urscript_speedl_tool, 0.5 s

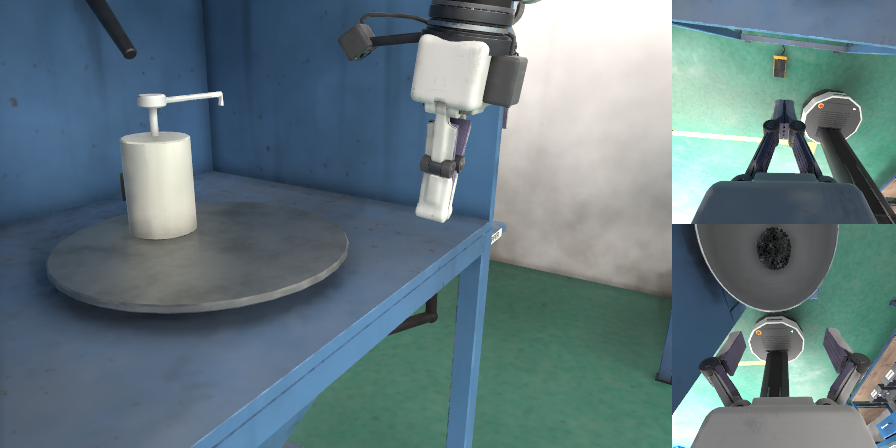R 288 171 1061, 0 100 0, 55 0 83, 96. L 86 136 471, -11 99 5, 50 2 87, 0. Camera 260, 0 32 95, 100 0 0

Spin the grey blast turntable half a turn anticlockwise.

speedl(in_tool([0.000, -0.001, 0.000, 0.00, 0.00, 0.00]), a=5) # right
rq_move(0) # right
speedl(in_tool([0.219, -0.012, 0.089, 0.05, 0.35, -0.17]), a=5) # left
rq_move(255) # left
